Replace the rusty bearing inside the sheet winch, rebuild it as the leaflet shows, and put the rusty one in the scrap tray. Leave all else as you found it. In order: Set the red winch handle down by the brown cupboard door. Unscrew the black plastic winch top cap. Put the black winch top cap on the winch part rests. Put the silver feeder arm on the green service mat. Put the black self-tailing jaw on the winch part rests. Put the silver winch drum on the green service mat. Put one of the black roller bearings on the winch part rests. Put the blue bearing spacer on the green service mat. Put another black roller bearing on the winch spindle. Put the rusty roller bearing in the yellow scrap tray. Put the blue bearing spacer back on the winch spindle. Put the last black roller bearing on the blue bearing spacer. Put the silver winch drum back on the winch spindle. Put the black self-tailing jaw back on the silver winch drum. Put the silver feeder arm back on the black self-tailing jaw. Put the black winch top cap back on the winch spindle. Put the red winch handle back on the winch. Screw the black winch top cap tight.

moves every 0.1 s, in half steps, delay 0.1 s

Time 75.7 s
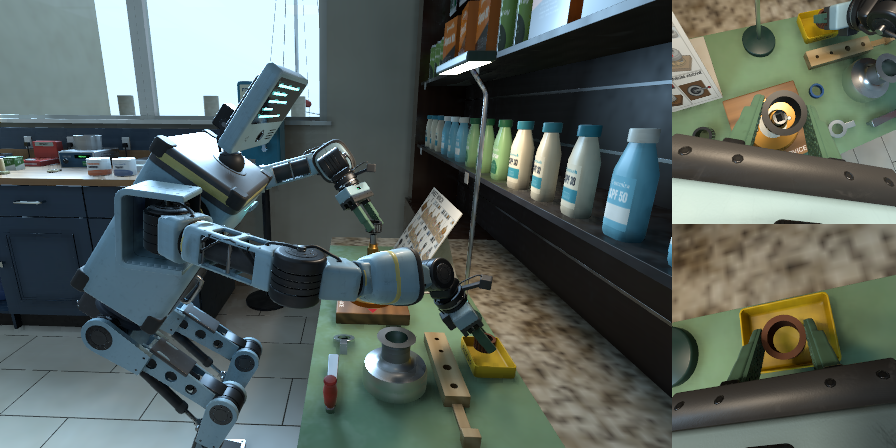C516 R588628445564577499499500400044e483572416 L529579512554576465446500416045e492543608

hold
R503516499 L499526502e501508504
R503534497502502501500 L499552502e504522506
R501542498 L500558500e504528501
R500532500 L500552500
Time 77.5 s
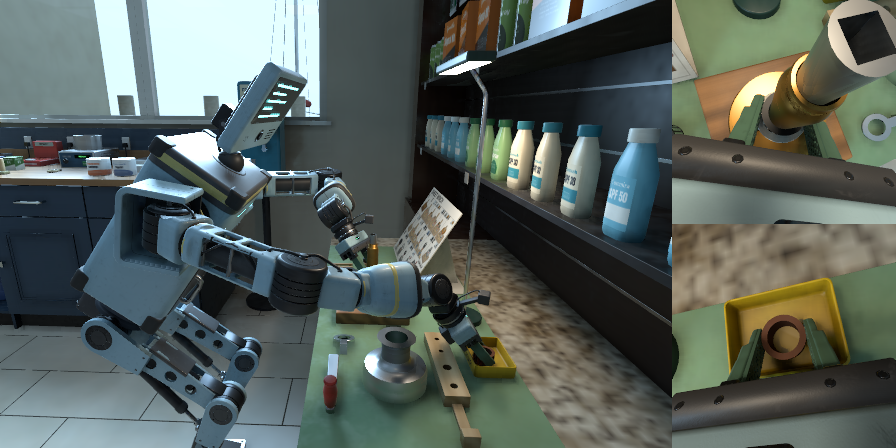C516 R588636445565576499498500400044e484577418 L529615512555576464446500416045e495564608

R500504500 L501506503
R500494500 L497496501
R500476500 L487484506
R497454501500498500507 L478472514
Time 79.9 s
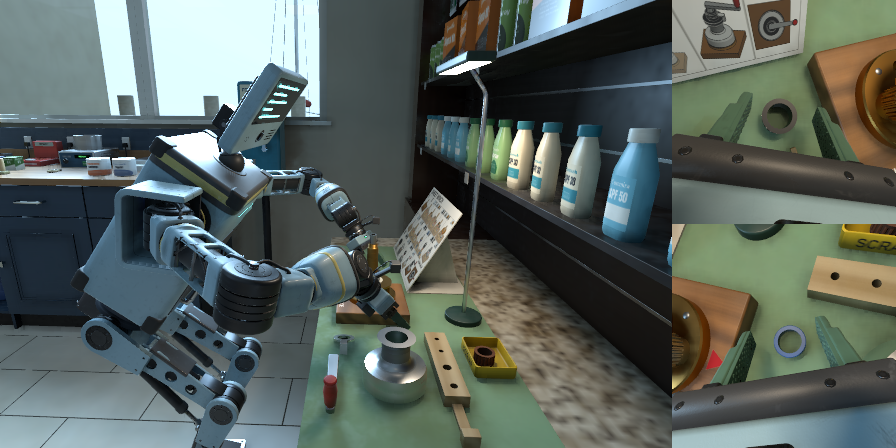C516 R540628470558577527542501409069e466571394 L538628554554577466447499415070e474568640

R502544501e502518505
R503550499e504518508
R500540500499502497460e504518508
R498524499499502497460 L500500500
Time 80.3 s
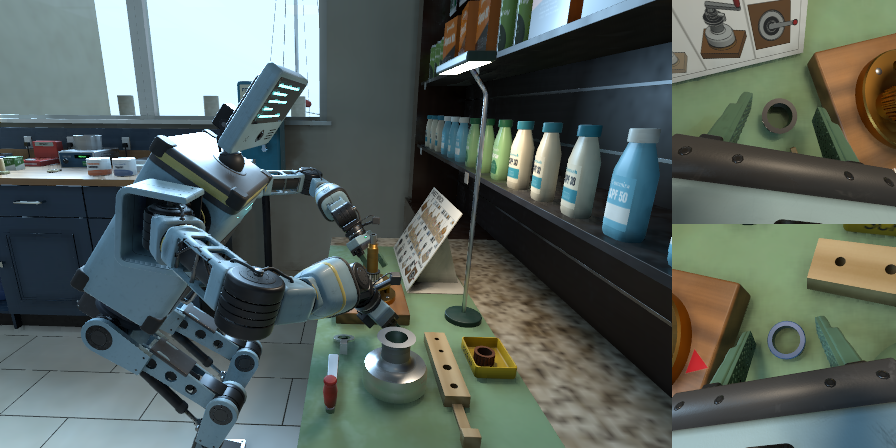C516 R541637470558577527542500409069e466574395 L538628554555577466447500415070e474568640

R500510500500500500460
R503502499500500500460
R500500500500500500490
R500500500500500500490
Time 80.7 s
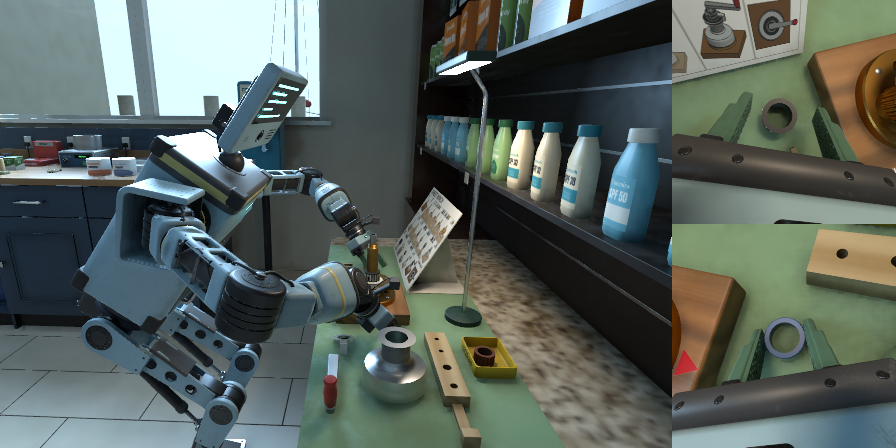C516 R541639470559576527541500409043e467576395 L538628554554577466447499415070e474568640

R500500500500500500490
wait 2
R500478500
R500450500
R499422504
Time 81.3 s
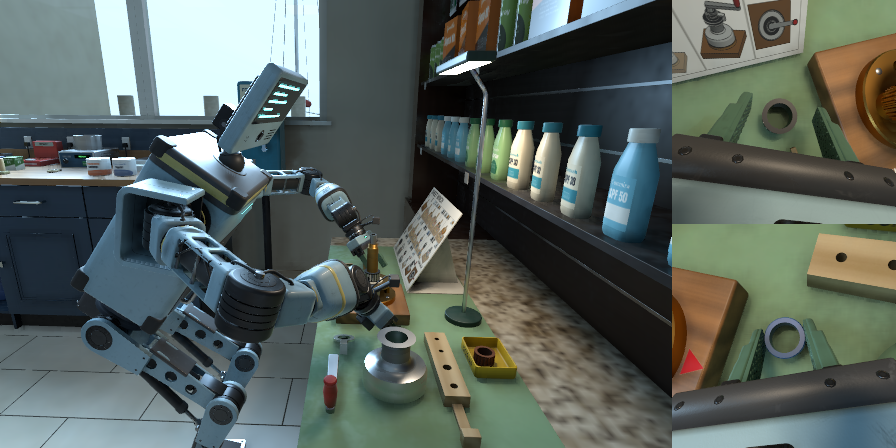C516 R541637470559576527541500409043e466575395 L538628554554577466447499415070e474568640

R496408511499498502500e502452494
R495402520e509448503
R492402529500496500500e512450508
R490404535e513454511
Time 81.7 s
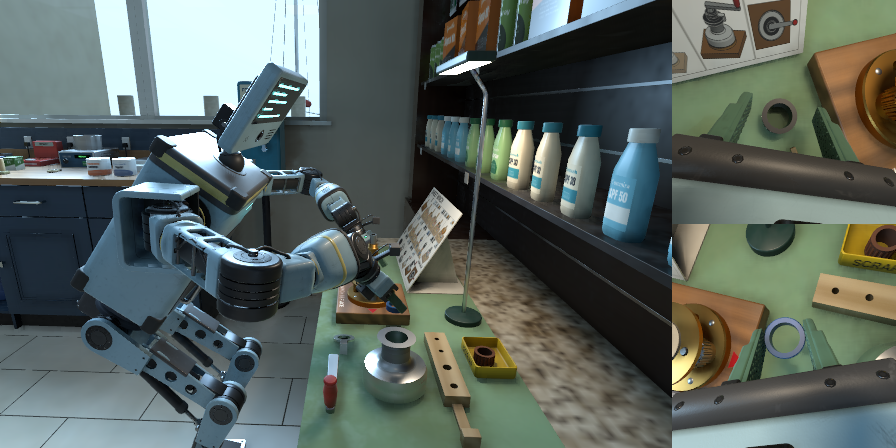C516 R540616473558577527542500409043e467566394 L538628554554577466447499415070e474568640

R489406537500498500500e516454516
R489406537e518456521
R489406538500498500500e517452523
R491406539
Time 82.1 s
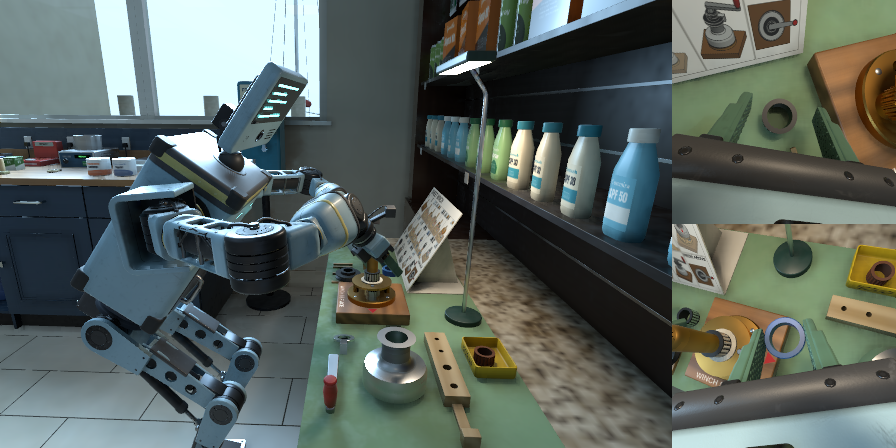C516 R538595481558576528543500410043e470556397 L538628554554577466447499415070e474568640

R489408545500498500500
R483430562500496500500
R481454578e535464557
R480484588500498500500e539472565
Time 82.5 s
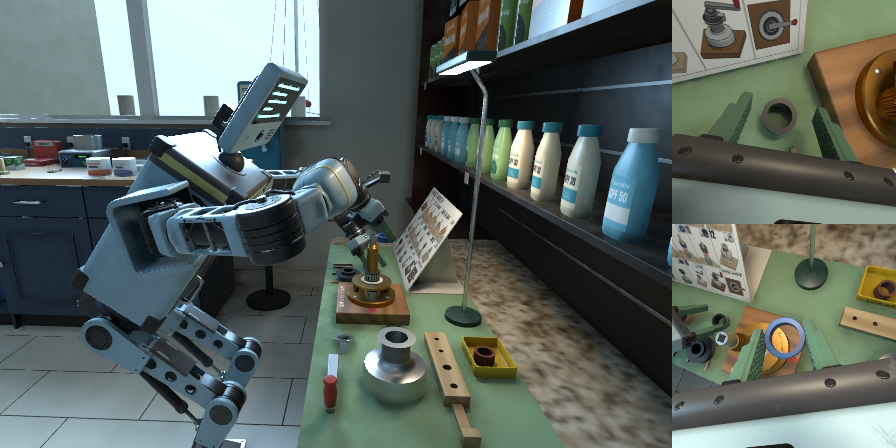C516 R534578493558576529545500411043e475547404 L538628554554577466447500415070e474568640

R477506589e539484569
R480514574e531494556
R486512552
R493504525
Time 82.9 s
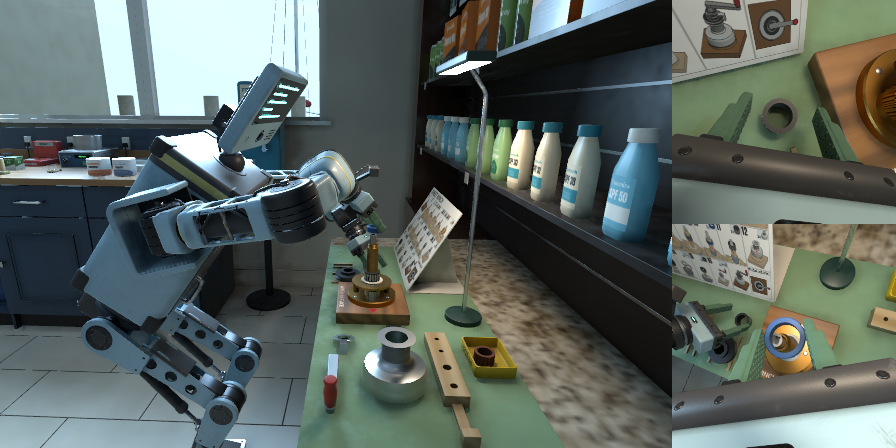C516 R531578508558576529546499411043e482543418 L538628554554577466448499415070e474569640

R497500508
R500500500
hold
R500504500 L500504500
R500522500499498502500 L502522501
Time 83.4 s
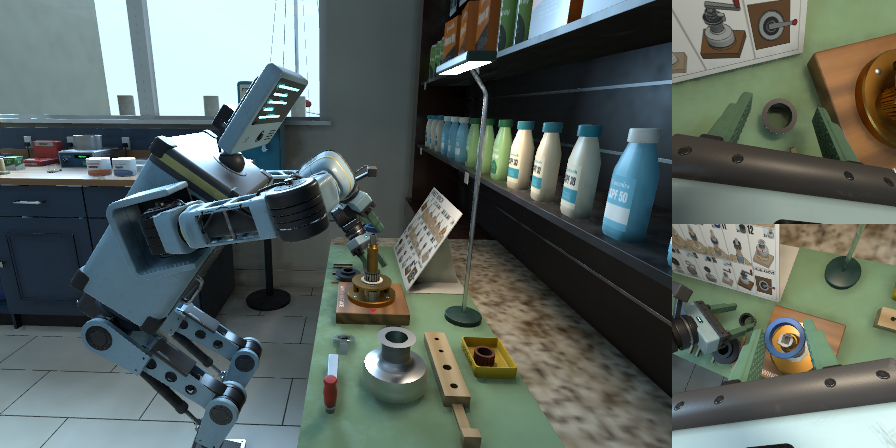C516 R530579512558576529546500411043e484543421 L538628554554577466447499415070e474569640

R500542500 L502542501503498499500e505516493
R502550501 L502548501e505520491
R500548500 L502538501500500500460e505514491
R497544501 L500524500500500500460e501510498
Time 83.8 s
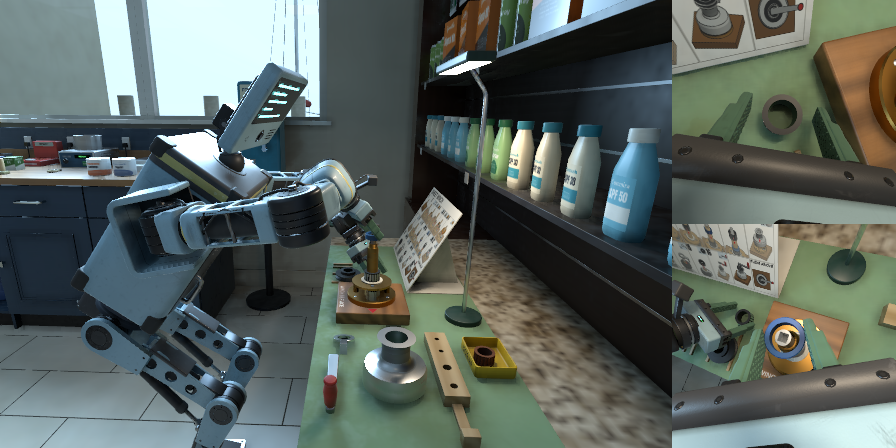C516 R530586512557577530547500412043e485546421 L538635554555577467448501415070e475572639

R500542500 L501508498500500500460
R500552500502500501500 L500502500500500500460
R500564500 L500502500500500500490
R500562500e504532501 L500502500500500500490
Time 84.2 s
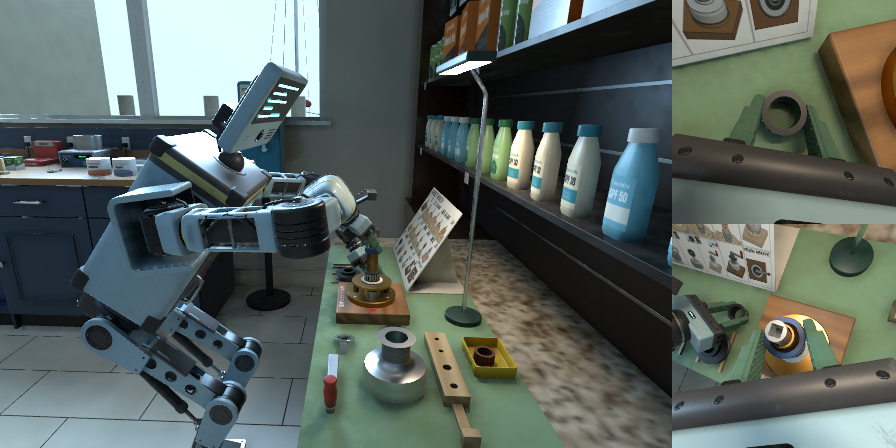C516 R530595512557577530547500412043e486552420 L538638554555577467448500415045e475573638

R500552500e503524503 L500502500500500500490
R500536500
R500522500
R500510500
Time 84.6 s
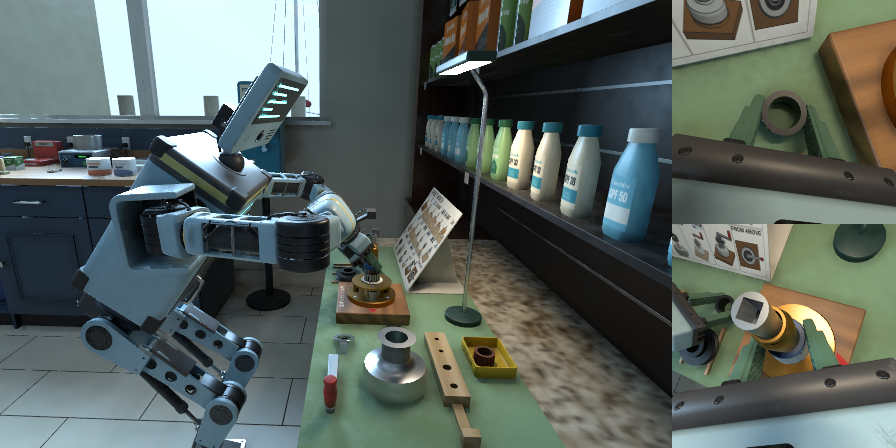C516 R530608512557577530547500412043e486558420 L538638554555577467448500415044e475573639

R500504500
hold
hold
R500498500500500500520 L500486500
L500470500
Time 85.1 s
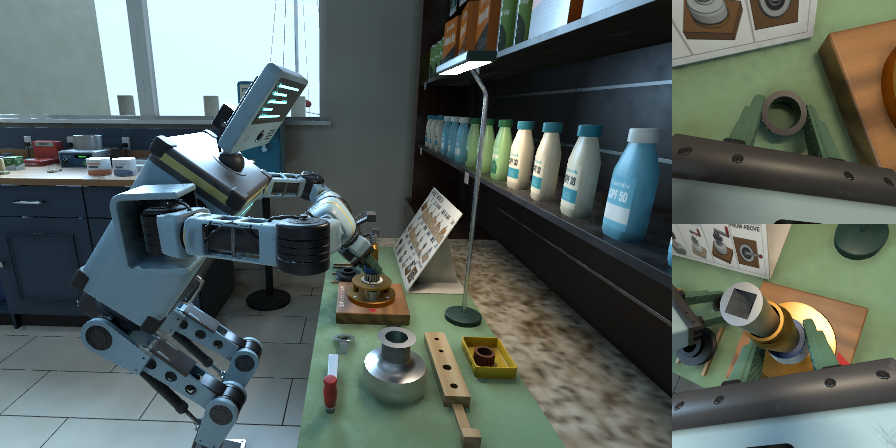C516 R530610512556577530547500412043e486559420 L538638554555577467448500415044e475573639

R500496500 L501448498
R498494499 L499436496
R487482493 L498428493
R474468484500500500540 L496426486
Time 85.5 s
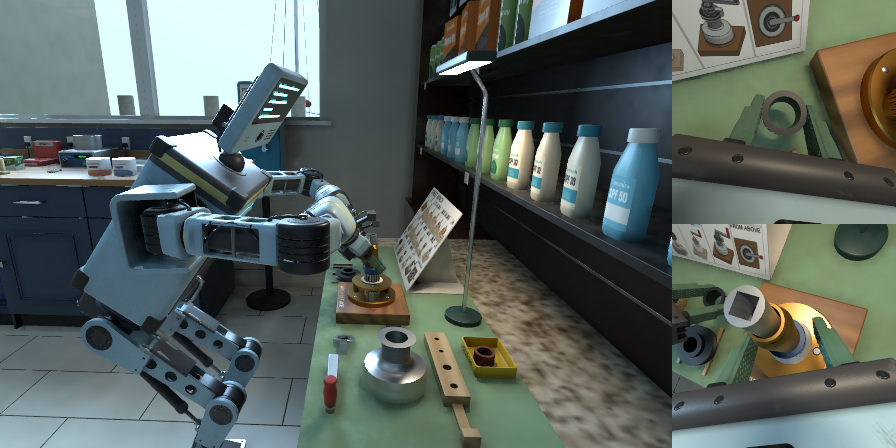C516 R530609512556577530547500412063e486559420 L538628553555577467448501415044e475568640

R462454474500502500540 L495426479
R459446465500504500528e478462467 L494428475e510460489
R474456440498506499500 L493430472500502500500
R492472419498510499500 L494430470
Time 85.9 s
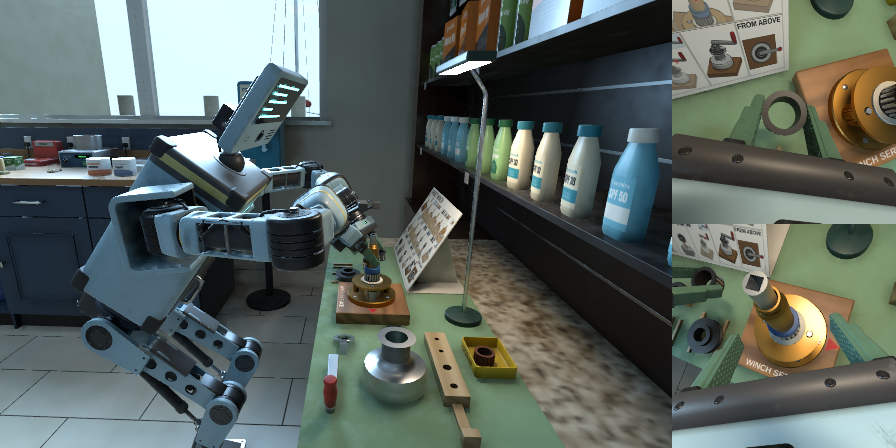C516 R523601508557577530546501411099e483553415 L537614550555577467448501415044e476561638

R509492403499512502500 L494430470
R519502398499512502500e442506429 L494428470
R523508398500512500500e438504434 L493430472
R523508398500512500500 L493430472499502502500
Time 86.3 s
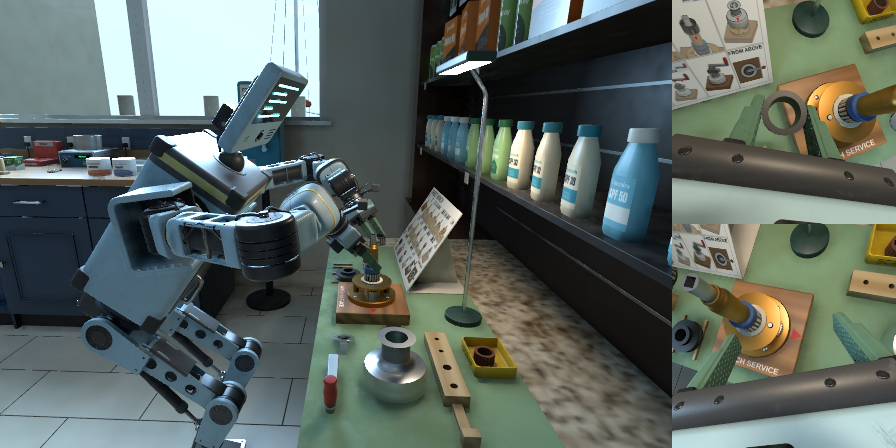C516 R523596487559577525538500408105e472553400 L536597543555576467447501415044e479553635

R521508397498512499500 L494430468
R521510397498512499500 L492436463e512460470
R524508396500512500500 L489446454e516458461
R521506397500512500500 L486458442
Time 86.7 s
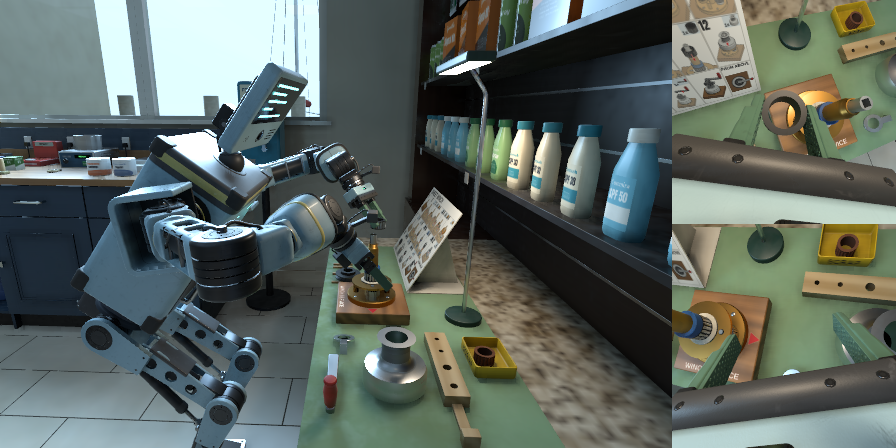C516 R528598465561577519530500405105e458556387 L534582536554577466447500415044e482545629

R521506397500512500500 L486480431
R523510398498512499500e448504473 L485498429501502498500
R521516404498512499500 L485510433
R517522415500512500500 L487512440
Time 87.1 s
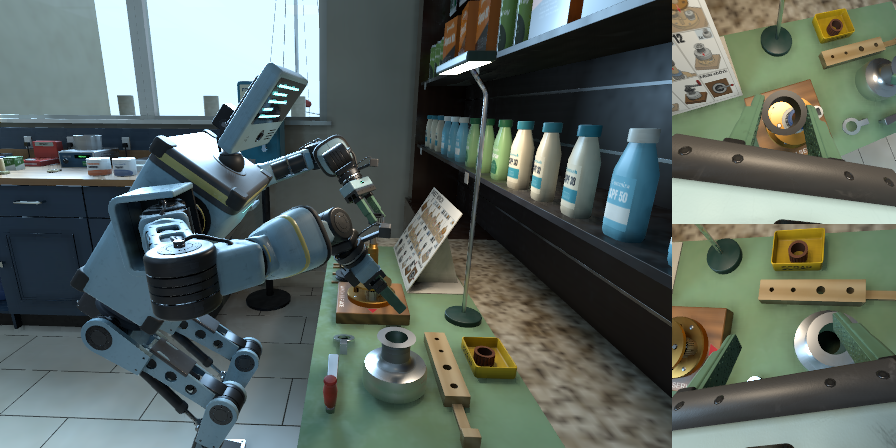C516 R532599446562577515522500403105e446558380 L532577524554577466447500415044e487540617

R512534443 L491512454
R505538474 L492508468
R502526494
L499500497
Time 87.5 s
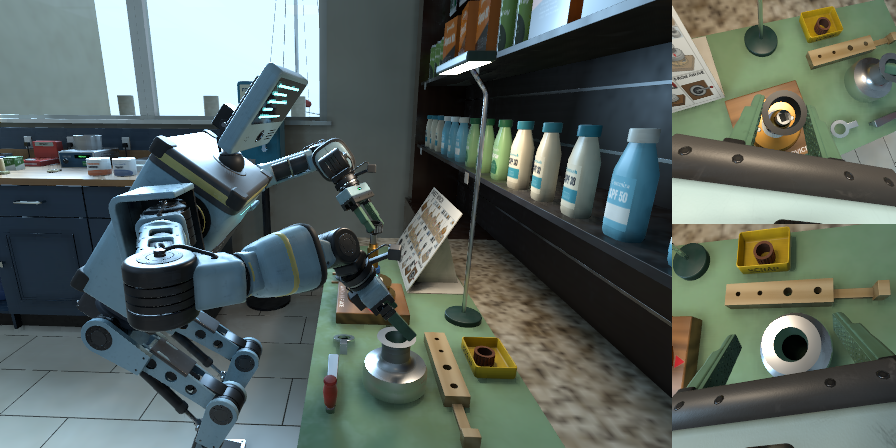C516 R535607430563577511516500401105e440560377 L529580512554577466446501416044e491540608

R500500500
hold
R500502500 L500504500
R498522499 L500524500499500502500
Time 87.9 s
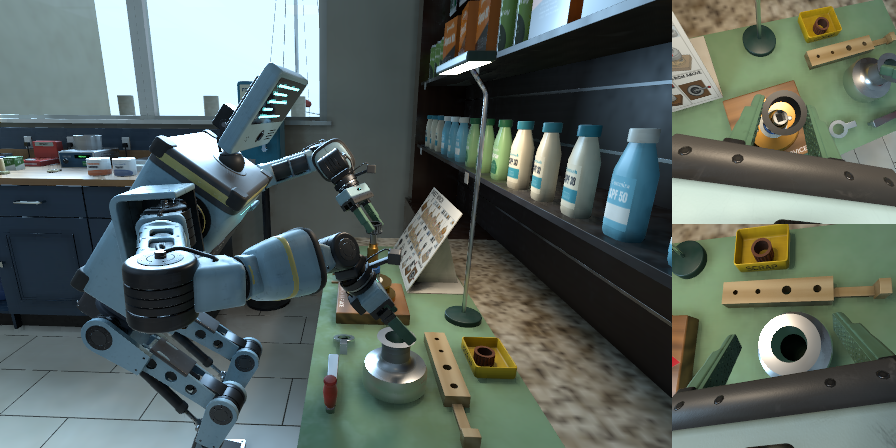C516 R535608430563577511516500401105e440561377 L529580512554577466446501416044e491540608

R498542499500502500500 L499546502
R498546499 L499554502e506524502
R500538500500500500460 L500550500498502499500e504520501
R500522500501500498460 L498550499
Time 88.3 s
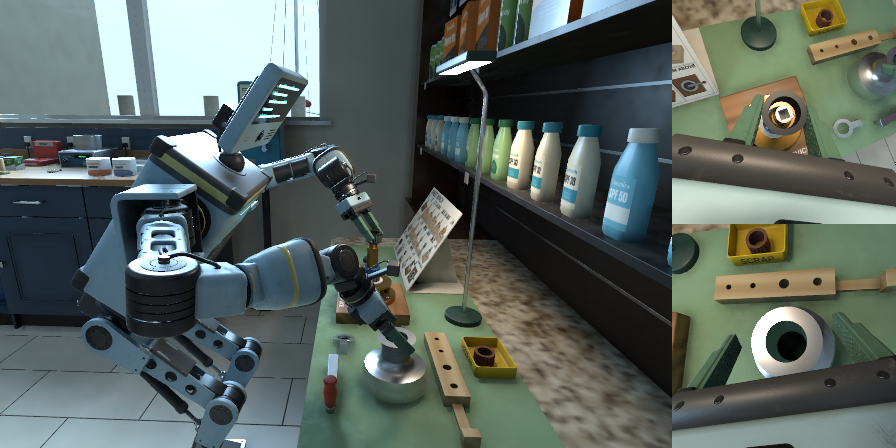C516 R535615430563577510515500401105e440563377 L529588512554577466446500416044e492544608

R500510500500500500460 L500554500
R502500501500500500460 L500556500
R503500499500500500490 L500558500
R501500498498500499490 L500546500
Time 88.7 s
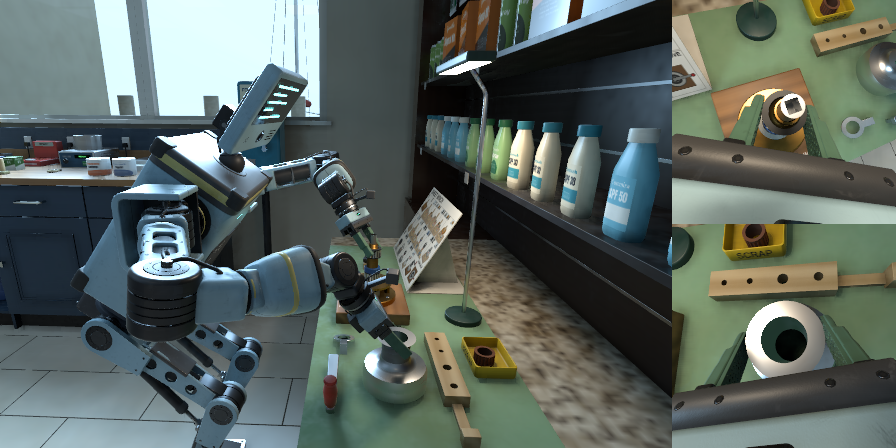C516 R535618430563577510516500401079e440564377 L529599512554577464445500416044e493550608

R500500500498500499490 L500528500
R500500500 L500512500
hold
hold
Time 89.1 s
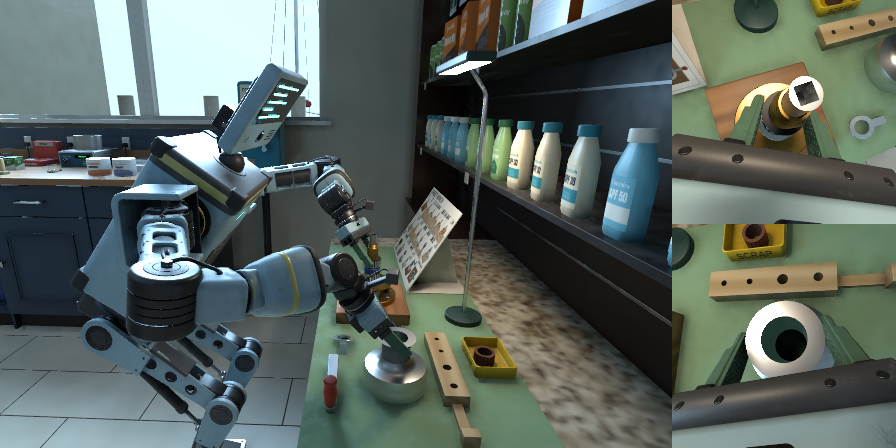C516 R535618430564577510515500401079e440564377 L529605512554576464445500416044e494553608

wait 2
R500484500e500488500 L500508500499498502519
R500464500 L500506500
R503438503501498498500
R497422508501498498500 L497494503
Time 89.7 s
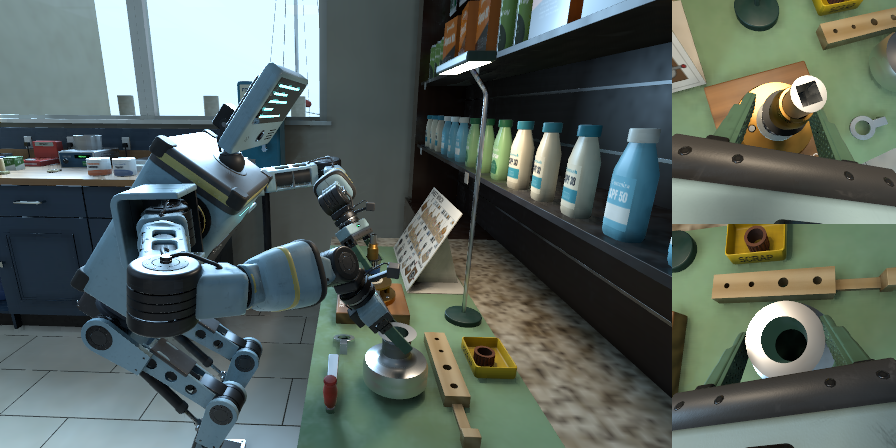C516 R535613430563577510516499401079e440562377 L529606512554577465446499416063e494554608

R496416518501496498500 L486478510
R496420528500494500500 L473464518
R497424539500492500500 L465452528501496503500
R497428545501492498500e524470511 L463448534504488506540
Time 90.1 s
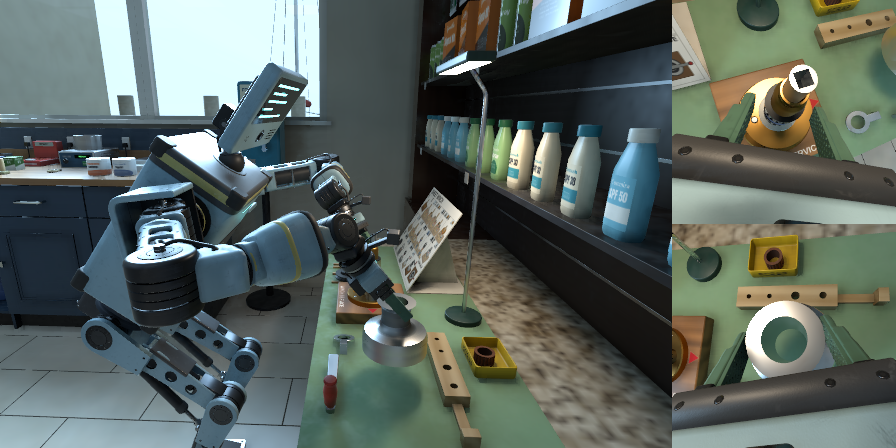C516 R534597434563577512519500402079e441559378 L525601514554577465446499416063e493551610

R497430550501492498500e527468514 L468454537506478508540e494476506
R498432548500494500500e530470517 L474468544508470513538e491466501
R498432548500494500500e529474519 L484480552507466517500e489460502
R495430549499492497500e529468521 L491482556505464517500
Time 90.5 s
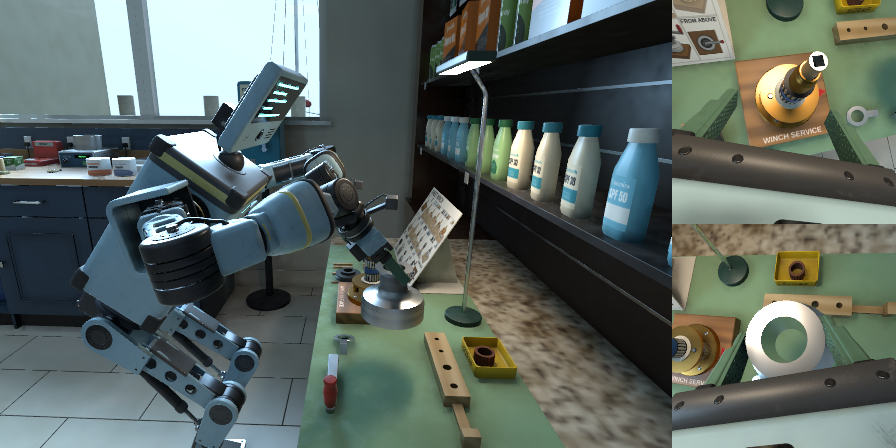C516 R534583445562577516524500403079e447552381 L519592523553582478462499408108e491544613

R495430551499492497500 L492486559505466517500
R495432549500494500500 L492494559505466517500
R498432548500494500500 L494498559503466516500
R497432550501492498500 L494502559503466516500
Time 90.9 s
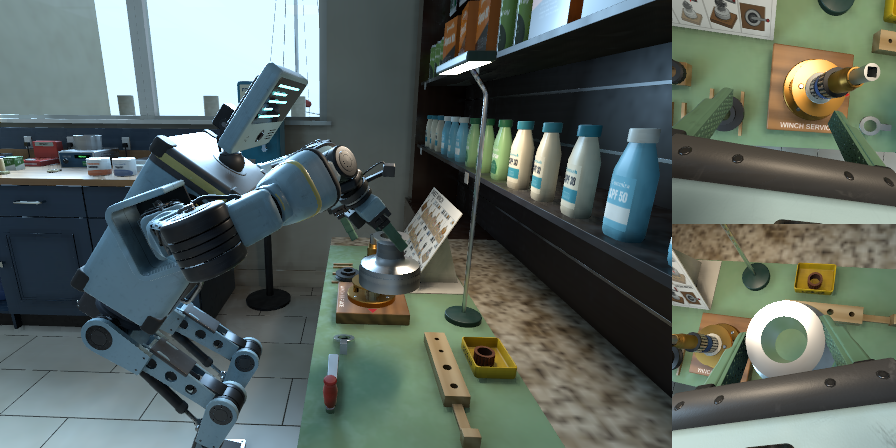C516 R533568455561577519530500404079e454546386 L517590536546589493487499401110e488540616

R496434554501492498500 L492506559503466516500
R495440557501494498500e528460535 L491512556500466517500
R496452564500494500500e529460538 L492520552498466516500
R495466575500492500500e535468544 L493528550498466516500
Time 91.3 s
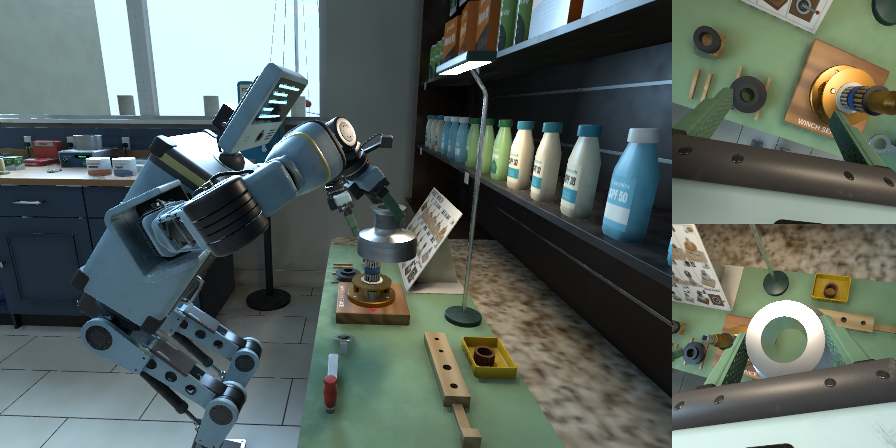C516 R533556467560577522535500406079e460538393 L515592548535594504513500401110e485541622

R496484579501492498500e535476544 L492534546497466516500
R495498581501494498500 L492540540495466515500
R493506580500494500500 L492544533495466515500
R493510580502492501500 L493546527495466515500e495522515
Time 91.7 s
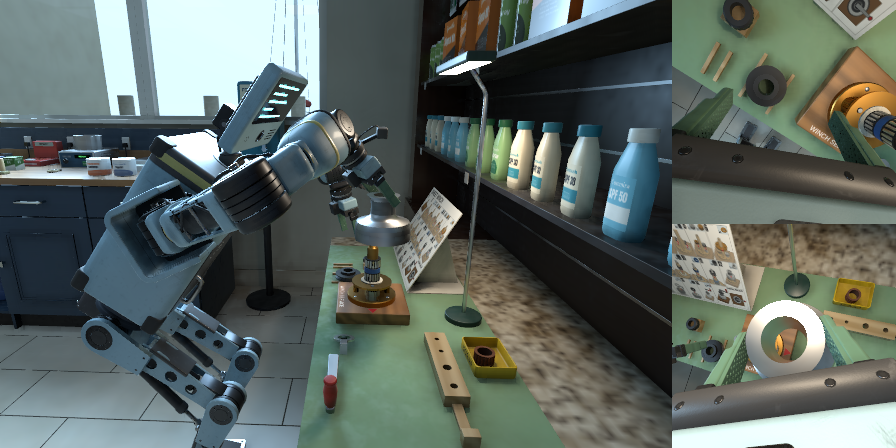C516 R532553484559577525539499408079e468532403 L514600557522597509538499407110e483545627

R495510581502492501500 L493550521493466514500e497522514
R494510578500492500500 L494552517491466514500e496528511
R494508576501494498500 L495552513491466514500e495528513
R495510568501496498500 L495554509491468514500
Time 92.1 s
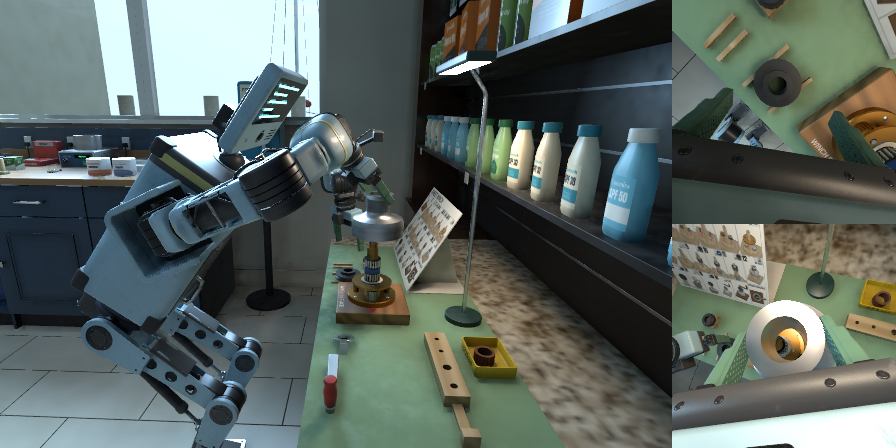C516 R531556502557577528544500410079e476530414 L512611562509599507560500420110e482550631

R494506553 L496554505490468511500
R496504535500498500500 L495556502490470509500
R498496518 L497550501492478506500
L498546499495490502500
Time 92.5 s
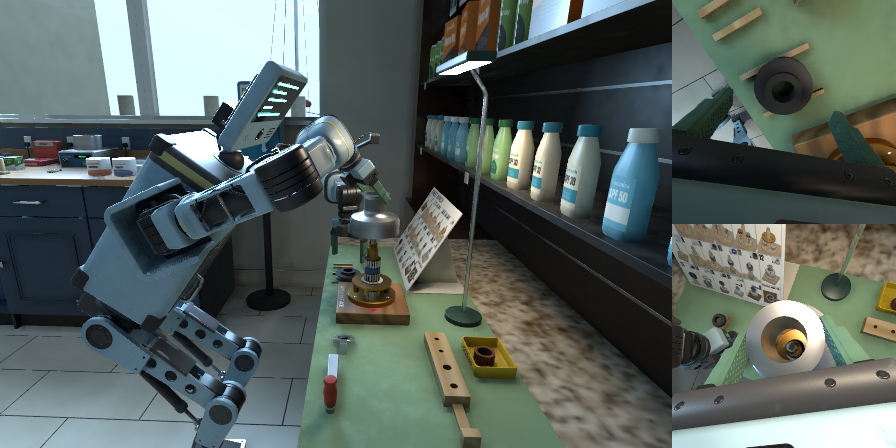C516 R531558512557577529546500411079e480529423 L512622563500600501577500436110e481557633

L500530500
L500510500500498500500
L500500500
hold
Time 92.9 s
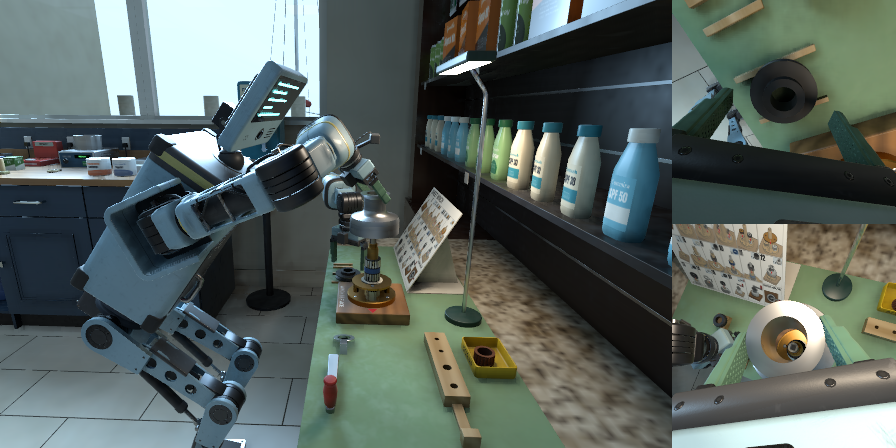C516 R531558512557577529546500411079e480529423 L512628563499600500579500439110e481561633

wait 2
R499522497 L499522502500502500500
R499550497 L501544504501502498500e503514497
R499572497502500501500e508534490 L501548503
R498574499e507530492 L500534500500500500460
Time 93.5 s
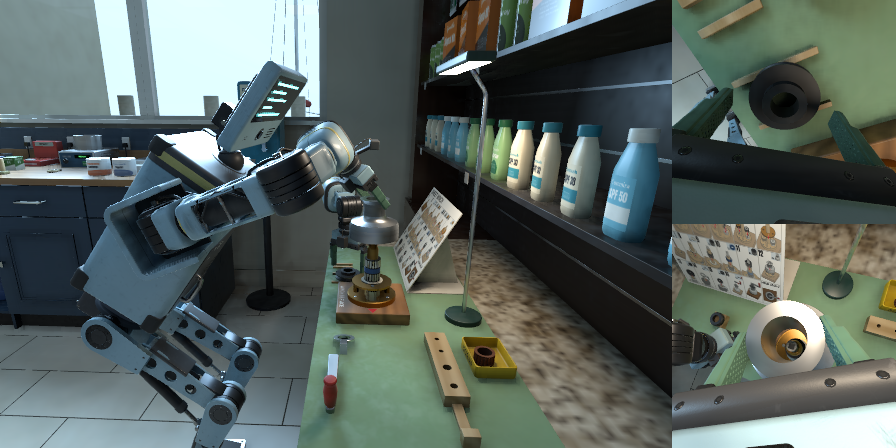C516 R531564512557577529546500411079e481532422 L512633563500600500579500438110e481563633

R498560499 L498520499500500500460
R498546499 L498510499500500500460
R498546499 L500502500500500500460
R498556499 L500500500500500500490
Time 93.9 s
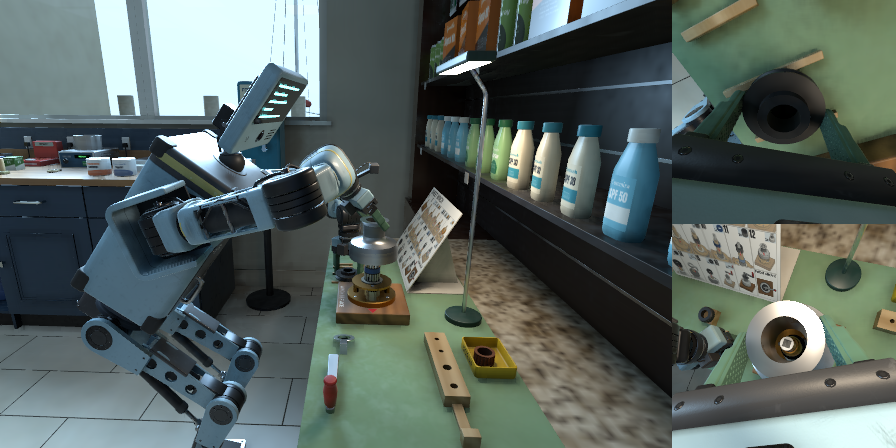C516 R531578512557576530546500411079e483538421 L512638563500600500579500438085e481565633

R498570499e509534499 L500500500500500500490
R497580501e511538504 L500500500500500500490
R497574501e508536501
R498562499
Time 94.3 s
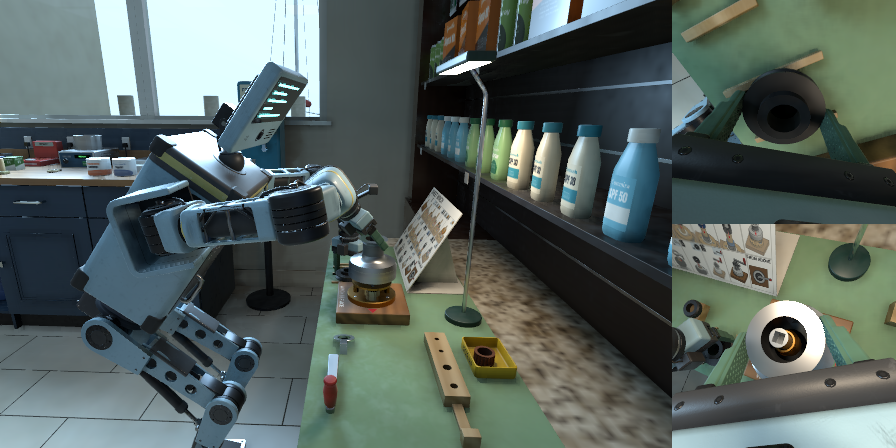C516 R531593512557577530546500411079e485546421 L512638563500600500579500438085e481565632

R500538500
R498524499
hold
R498500499
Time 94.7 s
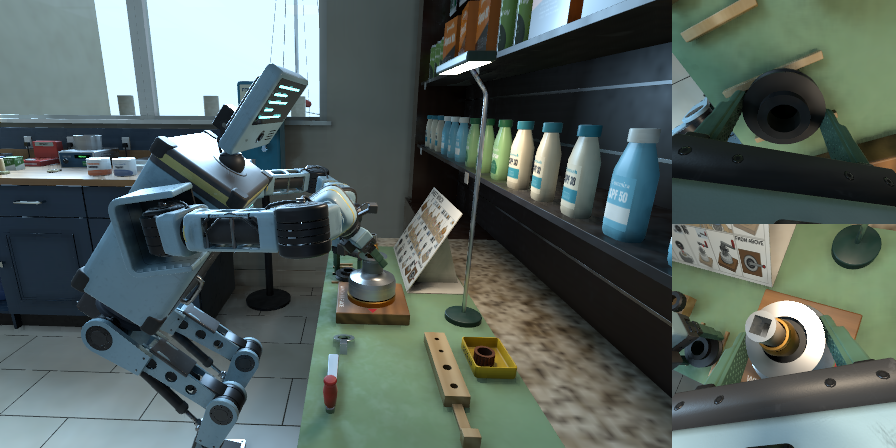C516 R531604512557577530546500411079e486552421 L512638563500600500579500438085e481565633

hold
hold
R500500500501500503520 L498484499
R500498500 L498464499
L500446500500494500500
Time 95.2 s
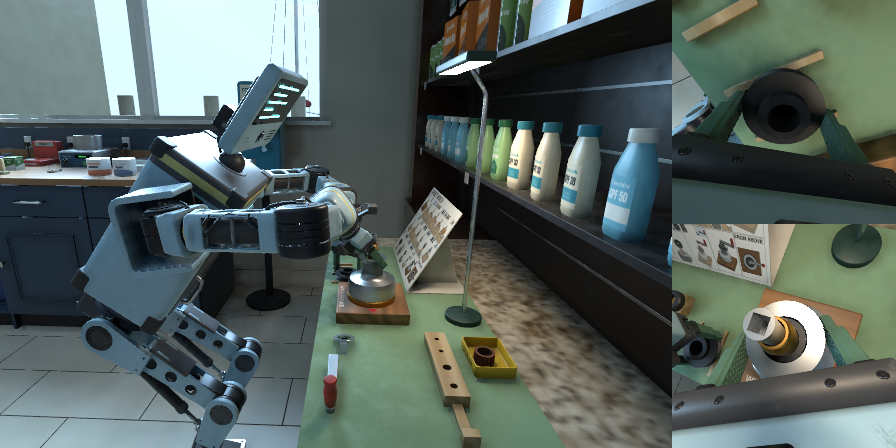C516 R531604512557577530546500411080e486552421 L512637563500600500579500438085e481565633

R496496499 L501434498500486500500
R486484493 L501428496500478500500e497462501
R474468484 L502428494500474500500
R461454478497496501500 L501430490500472500500
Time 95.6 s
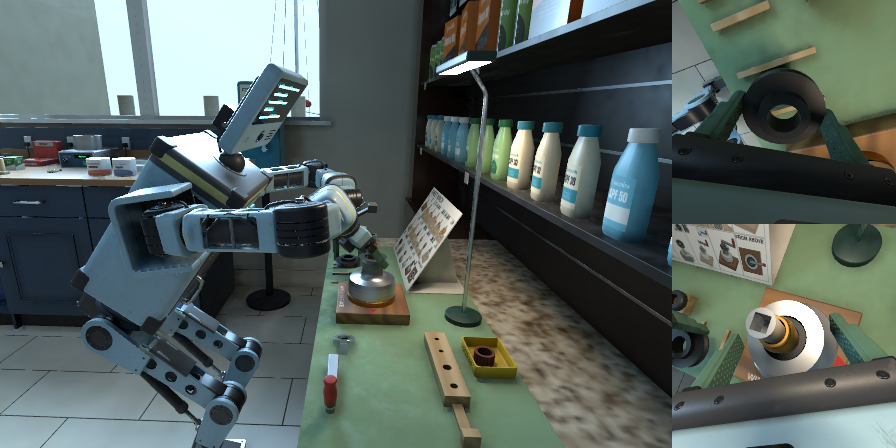C516 R529602511556577530546501411099e485551420 L512623563500600500584500446085e481559633

R457450472496492505479 L502432488500472500500
R459454465492482510500 L505432485500472500500
R465466456489474513500e462470451 L506432483500470500500
R470480447488470515500 L505434479500470500500
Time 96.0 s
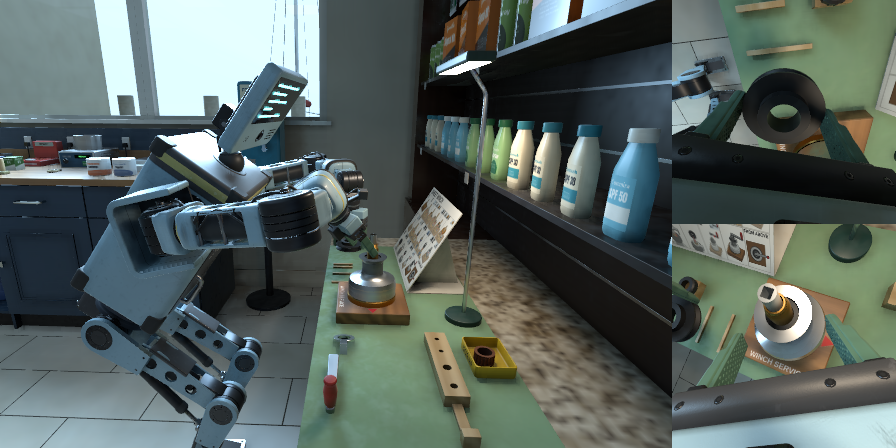C516 R521592506551580532552500415083e480545413 L512608561500600500594500465085e481552632

R474490440488470517500 L507434475500472500500e509460474
R478498435486470516500 L507436473499472502500e511460468
R478506435485470514500 L509436469499472502500e512464466
R478514435483470513500 L509438467500472500500e509464467
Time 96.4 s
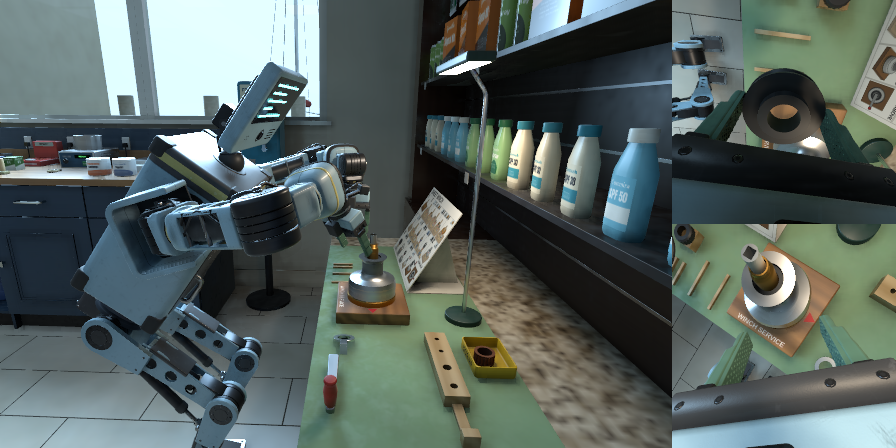C516 R515589493534588534570500428078e472543402 L514594555500600500599500487085e483544626

R480520438483470511500 L511440463500472500500
R483532441483470511500 L510446459500472500500
R485542446483470511500 L513454452500472500500
R485550452481470510500 L517466445500472500500
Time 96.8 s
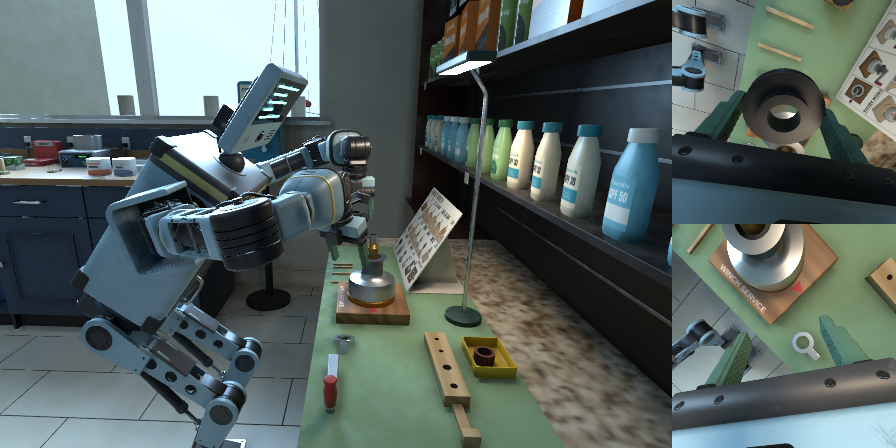C516 R510594480519594529584500446078e466547395 L516581547500600500600500508085e486537618

R487554459480470508500e498510495 L519478439500472500500
R490560467481470506500 L521494435500472500500
R493562472481470506500 L521506433500472500500
R493566478481470506500 L519514435500472500500
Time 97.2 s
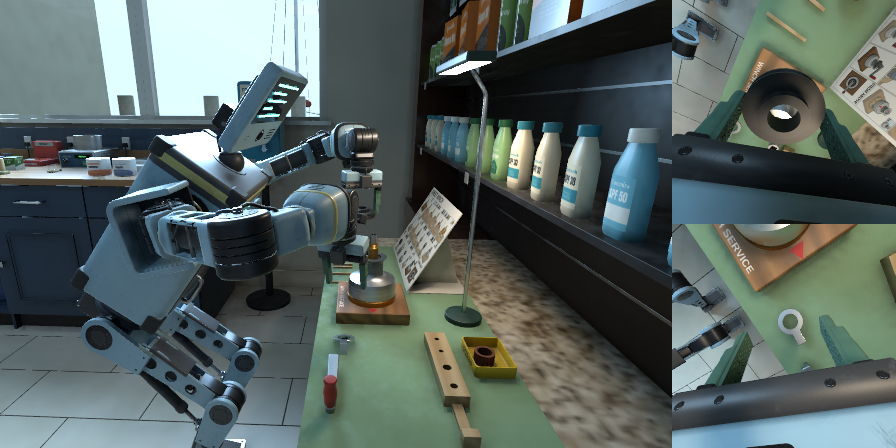C516 R507605471507598519594500466078e466550394 L520576535500600500596500529085e490532605

R495564483480470503500 L519514435499472497500e510498440
R496566488480472502500 L517514438499476497500e509498438
R497564490483474500500 L518512443500480500500e506500441
R498558493489484500500 L515512452500488500500
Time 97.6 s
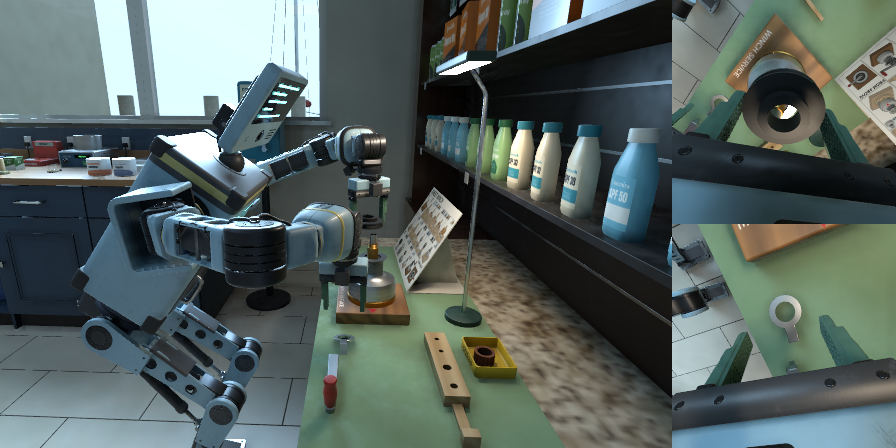C516 R506618467501600507599500486078e470555397 L524579522500600500589500546085e493533591

R499548497494492500500 L510508465
R500528500 L504504482
hold
hold
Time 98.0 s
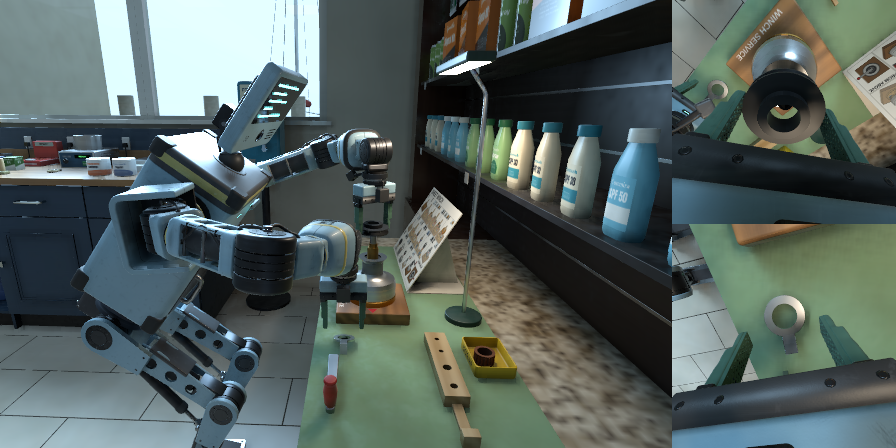C516 R506630466500600500600500497078e472559399 L527581513500600501585500553085e494533582

hold
R502524501500504500500 L502524501
R501546503502506501500 L504550501
R501548503e506518506 L504556501
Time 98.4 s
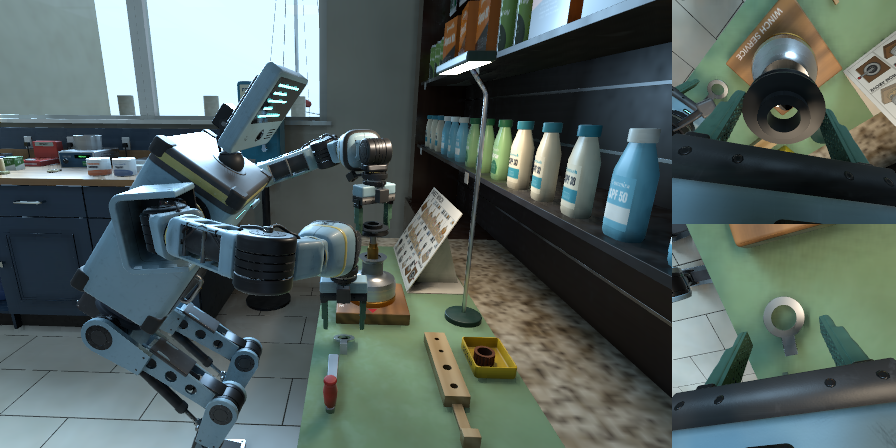C516 R506631466501600500600499496078e472559400 L527583513500600500585500552085e494534583

R502536501500502500460 L502546501
R500522500500502500460 L498544499e504518506
R500510500500500500460 L498544499e504514499
R500502500501500498460 L500534500
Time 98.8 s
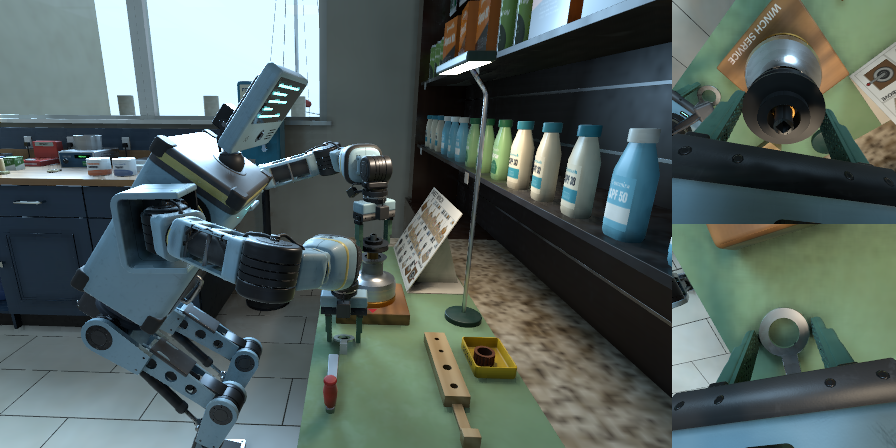C516 R506640466500600500600500494054e474563401 L527594513500600500585500552085e496540584

R500502500500500500490 L500524500
R500502500500500500490 L500510500
R500502500500500500490
hold
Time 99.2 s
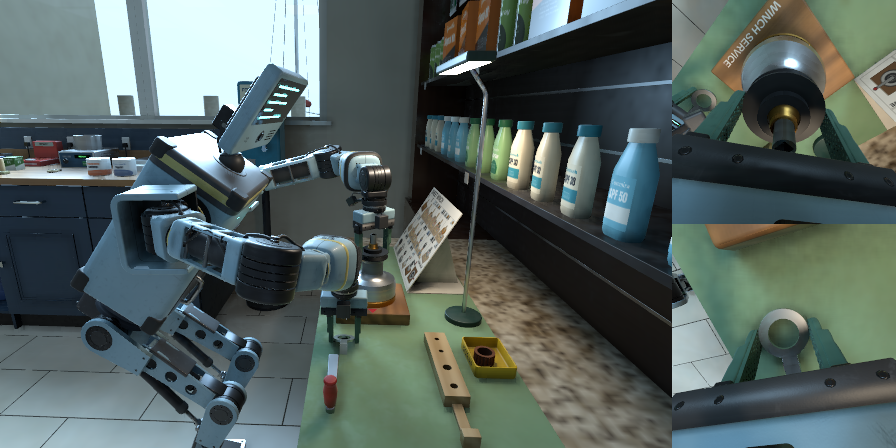C516 R506640466500600500600500494053e474563401 L527599513500600500585499552085e496542584

hold
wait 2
L501504498499500502519
R500498500 L501502498
R500486500 L500500500
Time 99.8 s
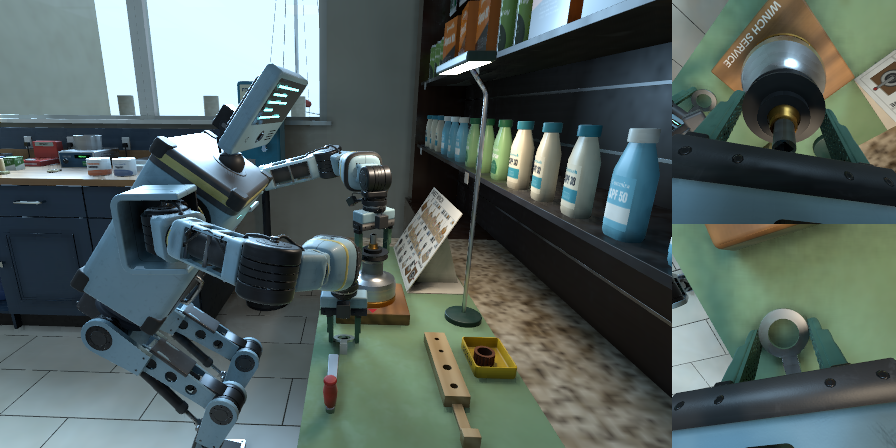C516 R506640466500600500600500494053e474563401 L527600513500600500585500552092e496542584

R500468500 L500494500
R500448500 L500474500
R501434503503500499500e493466495 L500454500500500500470
R505426510506500500500e494462498 L499434502
